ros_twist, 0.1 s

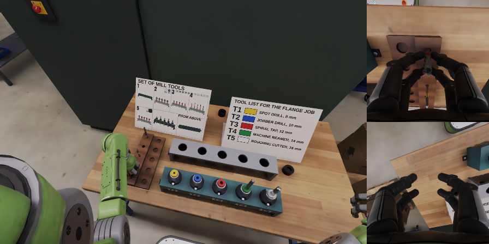R 354 -543 240, 0 1 -100, 28 96 0, 40, tips 19 -28 147, 18 28 147, -18 28 146, -18 -28 146. L 386 337 65, -1 0 -100, 0 100 0, 10, tips 19 12 147, 18 -14 147, -18 -6 147, -18 7 147. Base. Camera 106 15 884, 60 13 -79, 21 -98 0

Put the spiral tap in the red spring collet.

right_twist: {linear: {x: 0.000, y: 0.000, z: 0.000}, angular: {x: 0.00, y: 0.00, z: 0.00}}
right_gripper: {position: 0.040}
right_thumb: {thumb_x: 0.000, thumb_y: 0.000, thumb_z: 0.000}
right_index: {index_x: 0.000, index_y: 0.000, index_z: 0.000}
right_middle: {middle_x: 0.000, middle_y: 0.000, middle_z: 0.000}
right_ring: {ring_x: 0.000, ring_y: 0.000, ring_z: 0.000}
left_twist: {linear: {x: 0.000, y: -0.003, z: 0.037}, angular: {x: 0.00, y: 0.00, z: 0.00}}
left_gripper: {position: 0.000}
left_thumb: {thumb_x: 0.000, thumb_y: 0.000, thumb_z: 0.000}
left_index: {index_x: 0.000, index_y: 0.000, index_z: 0.000}
left_middle: {middle_x: 0.000, middle_y: 0.000, middle_z: 0.000}
left_ring: {ring_x: 0.000, ring_y: -0.011, ring_z: -0.003}
cmd_vel: {linear: {x: 0.000, y: 0.000}, angular: {z: 0.00}}
